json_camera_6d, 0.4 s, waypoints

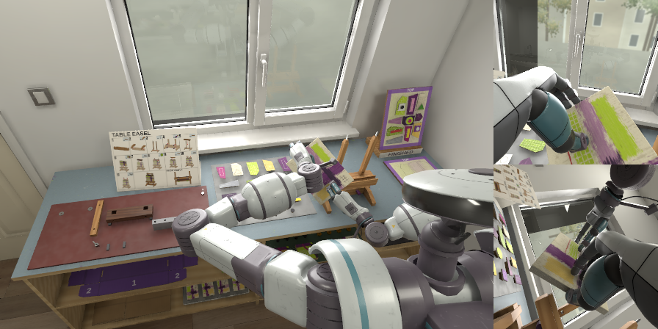R 384 116 1276, -3 -37 93, -68 -67 -29, 29, tips 22 33 154, 30 83 155, 6 83 155. L 257 -36 1284, 36 8 93, 57 77 -29, 60, tips 21 -18 153, 34 -98 155, 9 -98 155. Base. Camera 1112, 2 -75 -67
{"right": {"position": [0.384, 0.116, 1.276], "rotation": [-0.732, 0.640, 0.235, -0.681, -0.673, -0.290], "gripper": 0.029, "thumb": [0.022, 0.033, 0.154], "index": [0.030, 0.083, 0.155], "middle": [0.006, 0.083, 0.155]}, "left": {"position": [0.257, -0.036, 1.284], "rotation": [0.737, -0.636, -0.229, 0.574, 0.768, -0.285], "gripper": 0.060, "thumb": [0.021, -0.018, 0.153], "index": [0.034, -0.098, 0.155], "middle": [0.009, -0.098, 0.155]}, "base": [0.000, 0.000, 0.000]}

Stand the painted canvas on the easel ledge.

{"right": {"position": [0.455, 0.088, 1.264], "rotation": [-0.581, 0.732, 0.355, -0.804, -0.450, -0.388], "gripper": 0.014, "thumb": [0.023, 0.050, 0.148], "index": [0.030, 0.084, 0.155], "middle": [0.006, 0.083, 0.155]}, "left": {"position": [0.307, -0.023, 1.256], "rotation": [0.590, -0.732, -0.340, 0.721, 0.667, -0.186], "gripper": 0.044, "thumb": [0.021, -0.017, 0.153], "index": [0.033, -0.088, 0.154], "middle": [0.009, -0.089, 0.153]}, "base": [0.000, 0.000, 0.000]}
